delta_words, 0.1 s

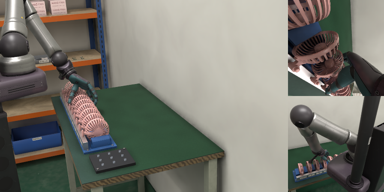R -321 562 1591, 2 73 -68, 92 24 29, 96, tips 15 -12 123, 21 106 124, 4 106 126, -12 107 122, -28 104 102. Base. Camera 1408, -2 32 95, 100 5 0

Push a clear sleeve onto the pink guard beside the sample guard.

R up 13 near 1t500500500i500500500m500500500r500500500l501499501 B500500500
